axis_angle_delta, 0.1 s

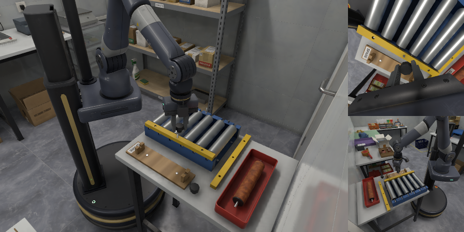R 207 -436 910, 0 -1 -100, 99 -17 0, 30. Base. Camera -48 -989 1430, 31 73 -61, 93 -38 1

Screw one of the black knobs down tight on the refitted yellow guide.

position: 0.0 1.2 -1.2; rotation: 0.00 -0.01 1.00 12.8; gripper: 0.0
base: 0.0 0.0 0.0
